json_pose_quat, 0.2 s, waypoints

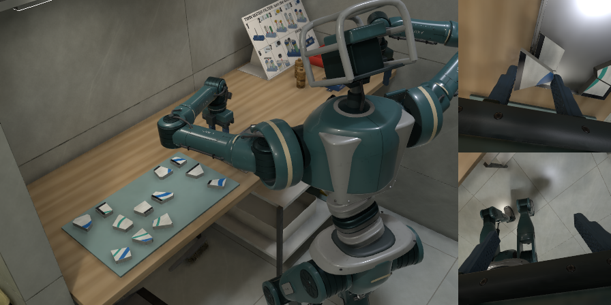R 293 -253 265, 0 0 -100, 0 -100 0, 110. L 518 203 60, 0 0 -100, -89 -46 0, 51. Base. Camera -832 646 1033, 76 -27 -59, -37 -93 -6
{"right": {"position": [0.293, -0.253, 0.265], "rotation": [0.000, 1.000, 0.000, 0.000], "gripper": 0.110}, "left": {"position": [0.518, 0.203, 0.060], "rotation": [0.001, -0.853, 0.521, 0.002], "gripper": 0.051}, "base": [0.000, 0.000, 0.000]}

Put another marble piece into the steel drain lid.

{"right": {"position": [0.292, -0.253, 0.265]}, "left": {"position": [0.537, 0.142, 0.060], "rotation": [0.001, -0.859, 0.513, -0.002], "gripper": 0.044}, "base": [-0.001, 0.000, 0.000]}
